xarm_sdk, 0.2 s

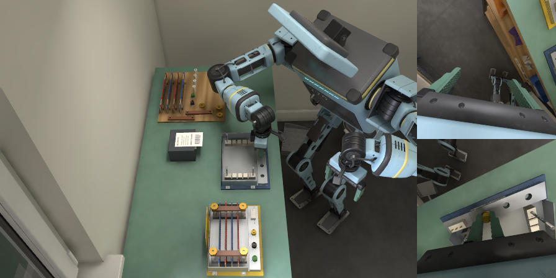R 435 -58 52, 0 -1 -100, 79 61 -1, 17. L 429 317 201, 0 0 -100, 0 -100 0, 110. Base. Camera 1243 714 1445, -38 -53 -76, -76 64 -7
right.set_servo_cartesian([435.4, -58.0, 52.4, -179.6, 0.1, 127.6])
right.set_gripper_position(128)
left.set_servo_cartesian([429.1, 316.6, 201.4, 180.0, 0.1, 0.1])
left.set_gripper_position(850)
base.move(0.0, 0.0, 0.0)

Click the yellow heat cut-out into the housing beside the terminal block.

right.set_servo_cartesian([435.4, -58.0, 43.4, -179.6, 0.4, 127.6])
right.set_gripper_position(0)
left.set_servo_cartesian([429.1, 316.7, 201.4, 180.0, 0.1, 0.1])
